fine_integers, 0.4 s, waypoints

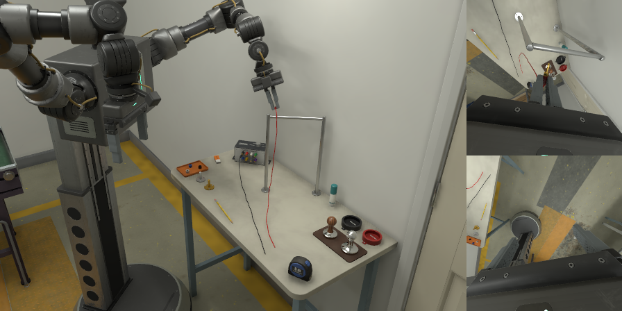R 397 -426 1340, 0 0 -100, 0 -100 0, 110. L 601 239 1203, 37 -16 -91, 92 22 34, 8. Base. Camera 887 -1182 1793, -26 83 -48, 95 30 -1
39691,-42601,133969,31407,16,4,11000,60122,23869,120261,17421,21104,1671,754,0,0,0

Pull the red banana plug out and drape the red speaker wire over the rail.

39746,-42423,134080,31407,13,16,11000,67220,31327,120261,14903,20393,3259,0,1,-1,1
